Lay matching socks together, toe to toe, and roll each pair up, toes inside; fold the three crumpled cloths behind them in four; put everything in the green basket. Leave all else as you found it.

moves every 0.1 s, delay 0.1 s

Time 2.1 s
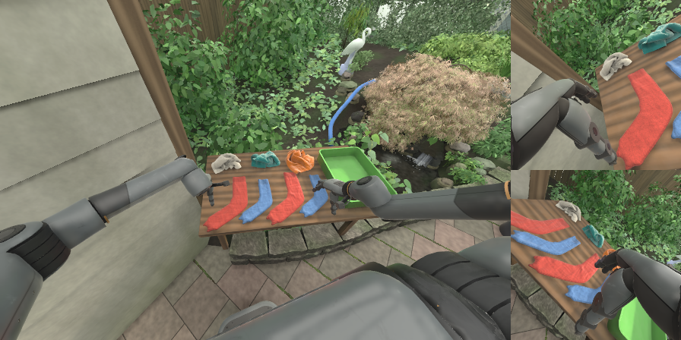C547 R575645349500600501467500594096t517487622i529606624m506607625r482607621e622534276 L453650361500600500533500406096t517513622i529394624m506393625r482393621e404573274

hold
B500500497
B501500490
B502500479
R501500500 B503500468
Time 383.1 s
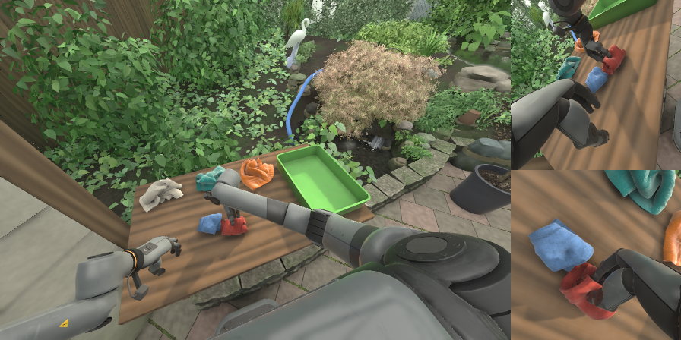C547 R478670338515577438482564575013t517532623i525562625m506562624r486561621e550606300 L432651292497600491465491407044t517484623i526423625m506423625r485423621e375549218

R500498502511500503500t499490500i501507500m500507500r499507500
R499498502511500503500t500495500i500502500m500502500r500503500
R500500501511500503500t500492500i500505500m500505500r499506500
R500500500511500503500t500497500r500503500
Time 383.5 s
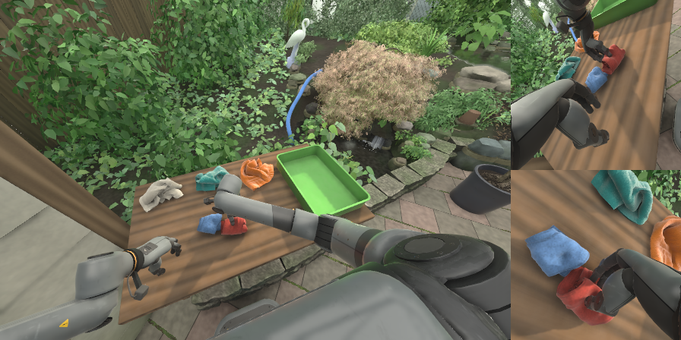C547 R478670340511587452480550584027t517523623i525567625m506567625r486567621e556608298 L432651292497600491465491407044t517484623i526423625m506423625r485423621e375549218

R500501500511500503500i500504500m500504500r500505500
R500501501512500503500i500503500m500503500
R500502500511500503500t500499500i500503500m500503500r500503500
R500502500511501502500t500498500i500503500m500503500r500502500e510502495
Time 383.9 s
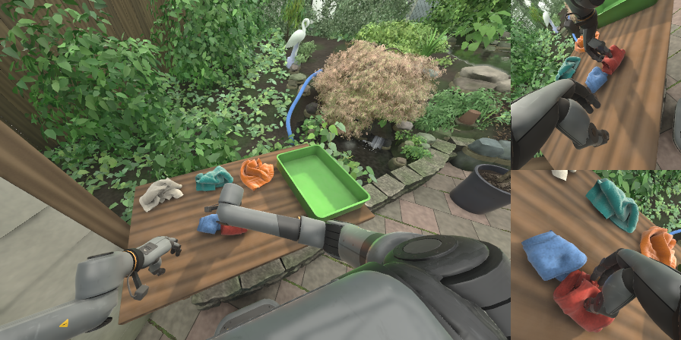C547 R477670341508594468478533592035t517520624i526572625m506572625r485572621e560610294 L432651292497600491465491407044t517484623i526423625m506423625r485423621e375549218

R500501500511501502500t500497500i500503500m500503500r500503500
R500501500511500503500t500497500
R501501500511500503500t500497500i500502500m500502500r500502500
R501500500512500503500t500497500i500502500m500502500r500502500
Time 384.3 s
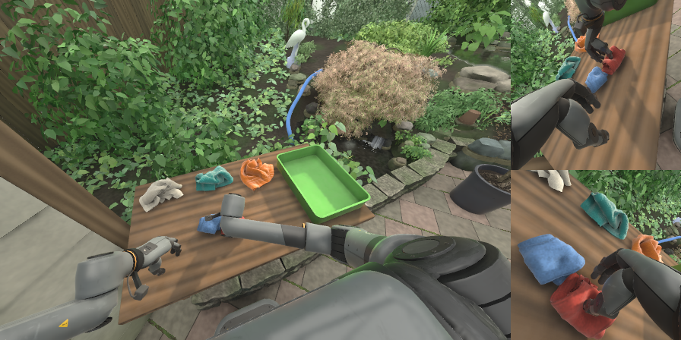C547 R477671341504599484478517596041t517517624i526575625m506575625r485575621e565610292 L432650292497600491465491407044t517484623i526423625m506423625r485423621e375549218

R500499499512500503500i500502500m500502500r500502500
R500499499512500503500t500498500i500502500m500502500r500502500
R501500499510500502500i500502500r500502500
R501500500508500502500m500501500
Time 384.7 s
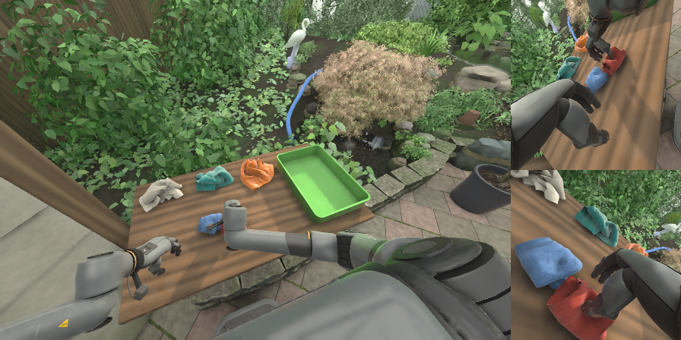C547 R477670341500600501477499597046t517514624i526577625m506577625r485577621e568612288 L432650292497600491465491407044t517484623i526423625m506423625r485423621e375549218

R501500500
Rt500501500
hold
Rt500502500
hold
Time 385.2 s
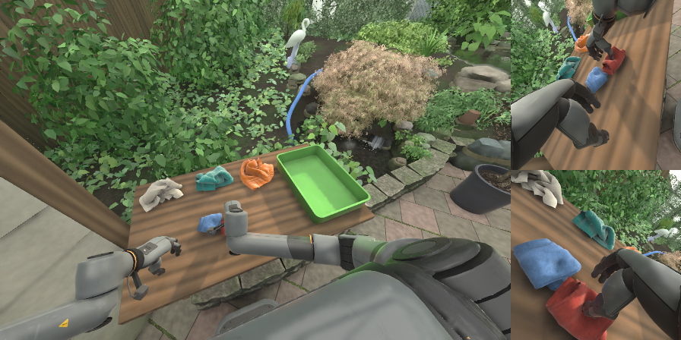C547 R477670342498600506477493597047t517514624i526578625m506578625r485578621e569612286 L432650292497600491465491407044t517484623i526423625m506423625r485423621e375549218

Rt499499500i500503500m500504500r500503500
R500497500t499498500
R500493499500501500500m500503500
R501490498t499494500i500505500m500504500r500505500
R501488497500501500500t500496500i500502500m500502500r500502500
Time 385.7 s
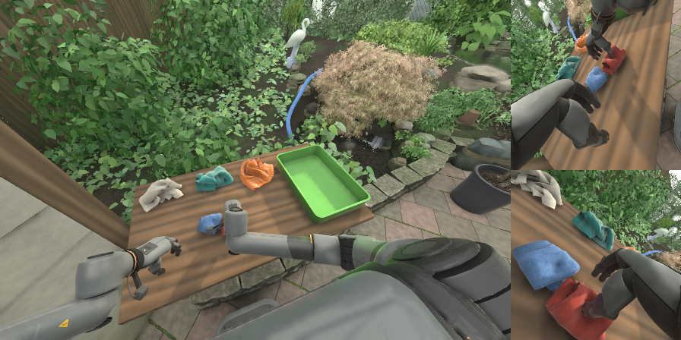C547 R477668341498600506478494597052t517513624i527581625m506581625r484581621e569612286 L432650292497600491465491407044t517484623i526423625m506423625r485423621e375549218

R500489497499502500500t500491500i501507500m500506500r499507500
R500492497499502500500t500498500i500502500m500502500r500502500e499499502
R500496496499502499500t500494500i501507500m500507500r499507500
R501499495499503499500t500499500i500503500m500503500r500503500
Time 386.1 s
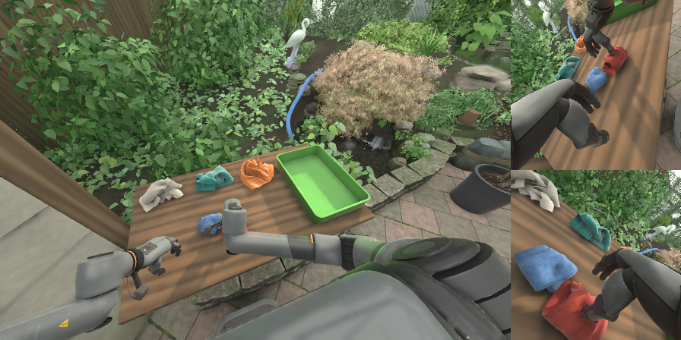C547 R478664340499600505481495598063t516506624i527586625m506586625r484586621e570612286 L432650292497600491465491407044t517484623i526423625m506423625r485423621e375549218

R501501493499503500500t500493500i501508500m500508500r499508500
R502502491499503500500t500498500i500502500m500502500r500502500
R502502491499502500500t500493500i501507500m500507500r499507500
R502503492498502500500t500497500i500502500m500503500r500503500
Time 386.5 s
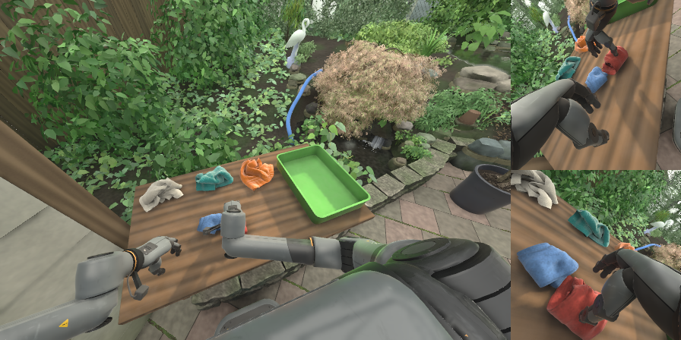C547 R478664337499600504485496599074t516501624i528592625m506592625r483592621e569613285 L432651292497600491465491407044t517484623i526423625m506423625r485423621e375549218

R501503494498502500500t500492500i501508500m500508500r499508500
R500503496t501492499i501507500m500509500r499508500
R500505498
R501507499499501499500i500503499
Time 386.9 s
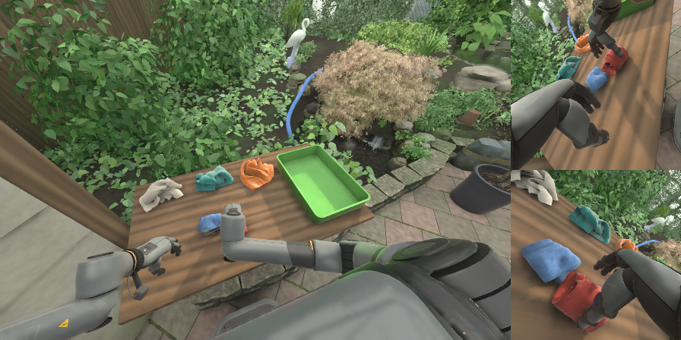C547 R478665334499600502487498599092t517492623i529602625m506601625r483602622e569614283 L432651292497600491465491407044t517484623i526423625m506423625r485423621e375549218

R501509500
R500511501i500501500
R500513500
R500513500
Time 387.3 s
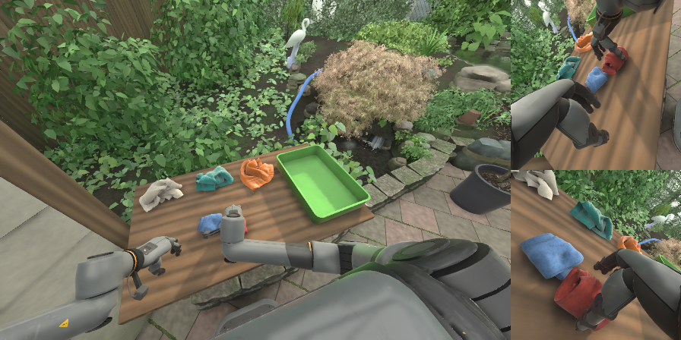C547 R479670334500600501488499599095t517490623i529601625m506604625r482603621e568614282 L432651292497600491465491407044t517484623i526423625m506423625r485423621e375549218

R500513500
R500512500499500500500e500499502
R500510500
R500507501
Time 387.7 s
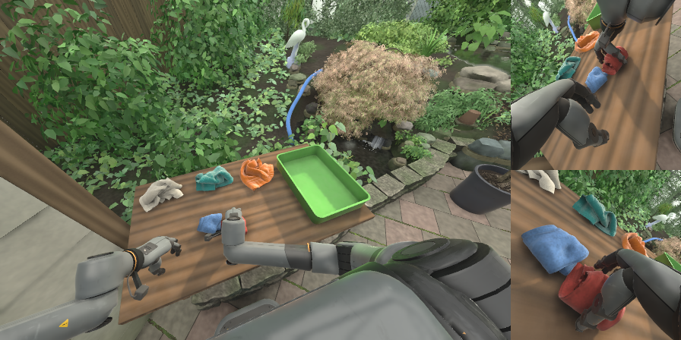C547 R479675334500600500488500599096t517490623i529603624m506604625r482603621e567614282 L432651292497600491465491407044t517484623i526423625m506423625r485423621e375549218

R500504500
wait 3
R500500500
Rt500504501i500496500m500498500r500498500
R499500499500499500500t500506502i500498501m500499500r501494500
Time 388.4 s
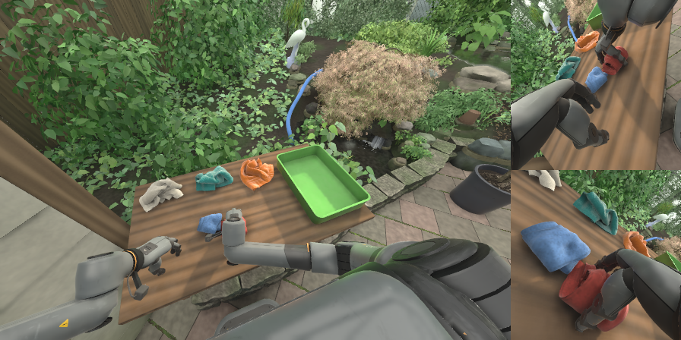C547 R479677334500600500488500599096t517490623i529603624m506604625r482603621e567614282 L432651292497600491465491407044t517484623i526423625m506423625r485423621e375549218

R499500499500497500500t500513502i500495501m500498500
R499500499500497500500t500517502i500493502m500496500
R499500499500497500500t500517501i499491502
R499500499500497500500m500496500r500499500
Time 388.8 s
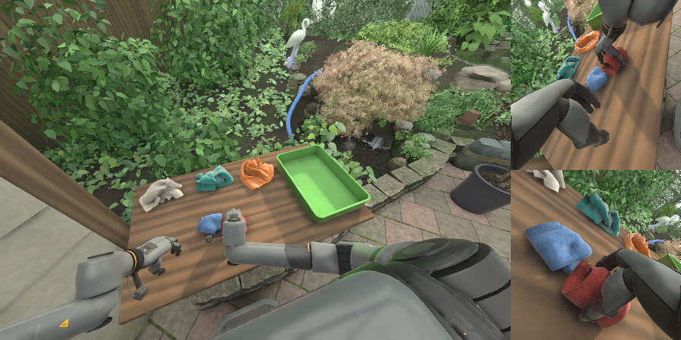C547 R478677334500600500484500599077t517505625i528596626m506600625r483598621e567614283 L432651292497600491465491407044t517484623i526423625m506423625r485423621e375549218

R500500499500497500500t500507500i500495500m500497500r500498500
R500500500500497500500t500506499i500496499m500496500r500496500
R500500501499498500500i500496499m500496500
R500499502499499500500t500505499i500496499m500496500r500496500
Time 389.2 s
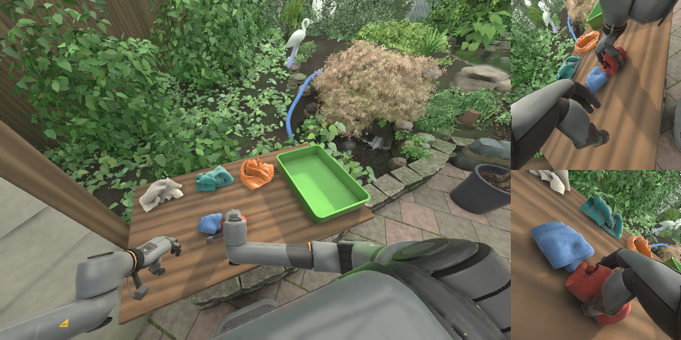C547 R478677334501600500480500598062t517514625i527589626m506596625r483595621e568614283 L432651292497600491465491407044t517484623i526423625m506423625r485423621e375549218

R500499503499499500500t500507498i500493499m500493500r501493500
R499500503499499500500t500508498i499492499m500492500r501491500
R499500503499499500500t500509498i499491499m500491499r501490500
R499499502499498500500t501509498i499491499m500490499r501490500
